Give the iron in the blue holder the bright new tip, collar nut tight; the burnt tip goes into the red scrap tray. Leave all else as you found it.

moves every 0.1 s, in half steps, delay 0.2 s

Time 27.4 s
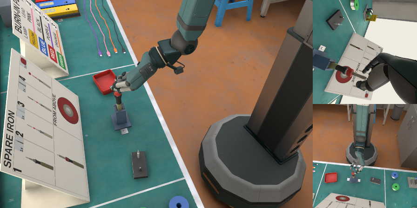C550 R477658407425556534459500409013t515527625i516567625m506543575e551541425

Rt500502500i500499500m500500499
Rt500505499i500497499m500500498
R500498500t500502501i499500501m500500501
Rt500501500i500499500m500500501
R500498500t500501501i500499501
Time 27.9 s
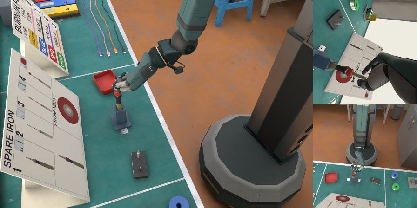C550 R476658407425556534459500409007t515531624i516563624m506543573e551541425

Rt500504500i500497500
hold
Rt500505500i500496500
Rt500504500i500496500
Rt500504500i501496500
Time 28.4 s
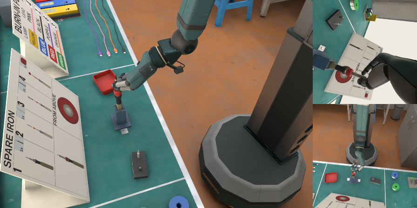C550 R476658407425556534459500409003t515534624i516561625m506543574e551541425

Rt500501500i500499500
Rt500504498i500496498m500500499
Rt501507497i501493497m500500497
hold
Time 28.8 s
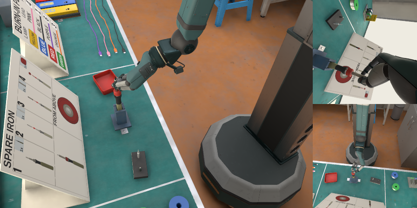C550 R476658407425556534459500409000t515536625i516559626m506543574e551541425

Rt501508498i501493498m500500497
Rt500506499i500495499m500500497
Rt500503499i500497499m500500497
Rt500503499i500498499m500500497
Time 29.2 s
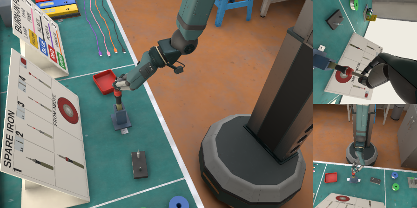C550 R476658407425556534459500409000t515537624i516557625m506544570e551541425

hold
R500496500
R500492500
R500486500
R500482500
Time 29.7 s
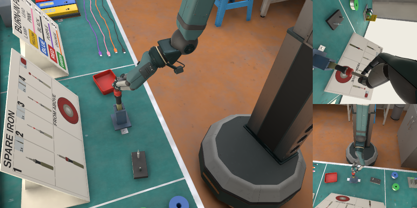C550 R476657407425556534459500409000t515536624i516558625m506544568e551540425

R500486500
hold
hold
hold
